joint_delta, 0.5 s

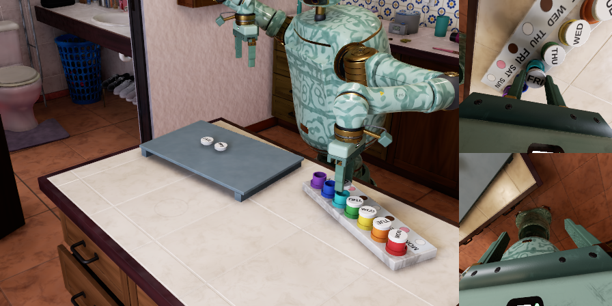R joints 137 33 -88 125 -92 110 -123, 354 -97 224, 0 0 -100, 0 -100 0, 110. L joints 91 104 -73 106 132 -114 -17, 354 566 88, 0 0 -100, 84 55 0, 38. Torso joints 205. Base. Camera 974 1478 701, -30 -84 -44, -94 34 -1

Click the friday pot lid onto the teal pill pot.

R500497499497499500499500 L490500455502450575462496 B500500500
